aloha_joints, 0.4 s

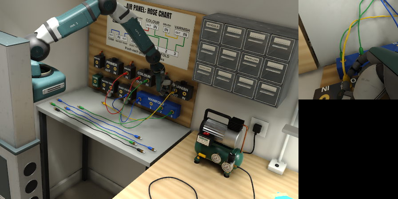R joints 30 51 89 11 -150, 629 -363 211, 58 -68 -45, -8 51 -86, 2, tips 19 34 106, 19 57 108, 7 45 63. Torso joints 770. Camera -746 -1068 897, 77 47 -43, 56 -82 10
[0.522, 0.899, 1.547, 0.199, -2.620, 0.02, 0.019, 0.034, 0.106, 0.019, 0.057, 0.108, 0.007, 0.045, 0.063, 0.770]

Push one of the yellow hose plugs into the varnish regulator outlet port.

[0.511, 0.955, 1.402, 0.356, -2.650, 0.00, 0.020, 0.056, 0.092, 0.023, 0.036, 0.093, 0.007, 0.045, 0.063, 0.770]
